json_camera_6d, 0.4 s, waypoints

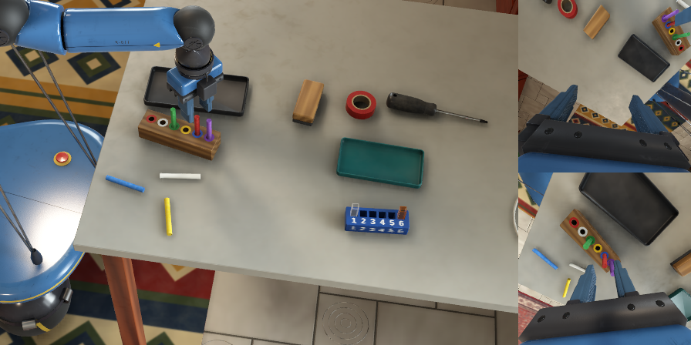R -120 -123 1657, -3 56 83, 77 -52 38, 34. L 8 -405 1665, -2 57 82, -96 22 -17, 94. Camera 1424, 4 -56 -83
{"right": {"position": [-0.120, -0.123, 1.657], "rotation": [-0.641, -0.650, 0.408, 0.767, -0.518, 0.379], "gripper": 0.034}, "left": {"position": [0.008, -0.405, 1.665], "rotation": [0.276, 0.794, -0.542, -0.961, 0.217, -0.172], "gripper": 0.094}}

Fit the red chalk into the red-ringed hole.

{"right": {"position": [-0.122, -0.097, 1.696], "rotation": [-0.641, -0.649, 0.411, 0.767, -0.517, 0.380], "gripper": 0.034}, "left": {"position": [0.009, -0.404, 1.666], "rotation": [0.276, 0.794, -0.542, -0.961, 0.217, -0.172], "gripper": 0.094}}
